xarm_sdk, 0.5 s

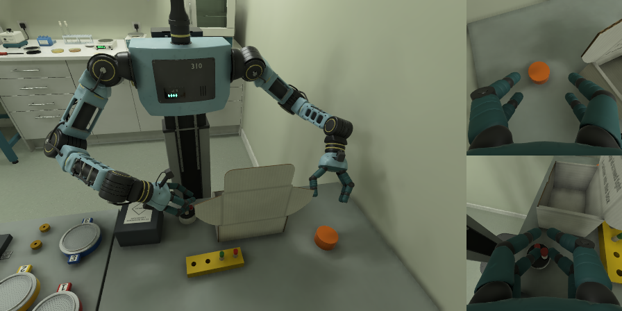R 376 -50 897, -15 78 -61, 98 19 0, 7, tips 19 -12 131, 19 11 131, -19 12 132, -19 -12 131. L 487 381 930, 62 -34 -70, -49 -87 -1, 71, tips 19 44 131, 19 -44 131, -19 -44 131, -19 44 131. Base. Camera 900 -66 1469, -76 24 -60, 27 96 4
right.set_servo_cartesian([375.9, -49.6, 897.3, 179.8, -52.1, 100.9])
right.set_gripper_position(53)
right.move_thumb(18.6, -11.6, 131.0)
right.move_index(18.6, 11.5, 130.8)
right.move_middle(-18.6, 12.2, 131.5)
right.move_ring(-18.6, -12.0, 131.3)
left.set_servo_cartesian([487.2, 380.6, 930.4, -179.4, -45.4, -29.8])
left.set_gripper_position(542)
left.move_thumb(18.6, 43.8, 130.9)
left.move_index(18.6, -43.5, 130.9)
left.move_middle(-18.6, -43.6, 131.1)
left.move_ring(-18.6, 43.6, 131.2)
base.move(0.0, 0.0, 0.0)

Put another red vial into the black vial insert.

right.set_servo_cartesian([375.7, -49.4, 889.5, 179.8, -52.1, 100.9])
right.set_gripper_position(54)
right.move_thumb(18.6, -11.0, 131.1)
right.move_index(18.6, 10.9, 131.0)
right.move_middle(-18.6, 3.2, 127.7)
right.move_ring(-18.6, -3.2, 127.6)
left.move_thumb(18.6, 43.7, 130.7)
left.move_index(18.6, -44.5, 130.9)
left.move_middle(-18.6, -43.3, 131.0)
left.move_ring(-18.6, 43.7, 131.1)
